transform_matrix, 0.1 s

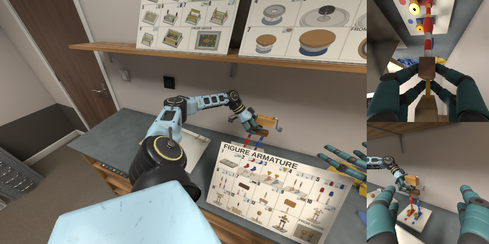R 643 164 337, 21 98 -8, 98 -21 0, 112, tips 19 -66 131, 19 66 131, -19 66 131, -19 -66 131. L 595 428 221, 55 -55 -63, 70 71 -1, 17, tips 19 16 130, 19 -17 130, -19 -8 131, -19 9 130. Base. Head 72 38. Camera 81 85 652, 23 75 -62, 95 -30 0
right matrix: 0.021 0.978 0.207 0.643 0.078 -0.208 0.975 0.164 0.997 -0.005 -0.081 0.337; gripper: 0.112; thumb: 0.019 -0.066 0.131; index: 0.019 0.066 0.131; middle: -0.019 0.066 0.131; ring: -0.019 -0.066 0.131
left matrix: -0.453 0.701 0.551 0.595 0.434 0.713 -0.550 0.428 -0.779 -0.010 -0.627 0.221; gripper: 0.017; thumb: 0.019 0.016 0.130; index: 0.019 -0.017 0.130; middle: -0.019 -0.008 0.131; ring: -0.019 0.009 0.130
base: 0.000 0.000 0.000
head: 1.264 0.668

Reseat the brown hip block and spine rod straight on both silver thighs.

right matrix: 0.021 0.978 0.207 0.643 0.079 -0.208 0.975 0.164 0.997 -0.004 -0.081 0.337
left matrix: -0.476 0.662 0.579 0.596 0.408 0.750 -0.521 0.429 -0.779 -0.012 -0.627 0.221; gripper: 0.002; thumb: 0.019 -0.006 0.119; index: 0.019 0.016 0.111; middle: -0.019 0.026 0.107; ring: -0.019 -0.022 0.110
base: 0.000 0.000 0.001
